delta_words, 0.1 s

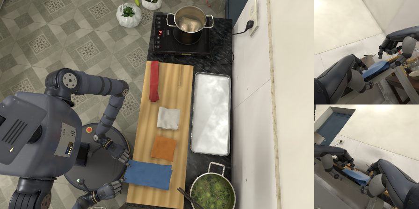R -176 1238 -28, 74 52 43, 52 -85 13, 23, tips 15 20 124, 15 73 125, 6 44 74, -10 40 66, -21 39 60. L -154 1251 54, 63 52 -58, -48 85 24, 23, tips 15 -20 124, 15 -73 125, 6 -43 74, -10 -40 66, -21 -39 60. Base. Camera 2007, 1 95 31, 100 -1 0

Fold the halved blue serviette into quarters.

R down 2 away 1t500500500i499500500m500500499r500500499l500500500 L right 0 open 1t500500500i500500500m500500500r500500500l500500500 B500500500
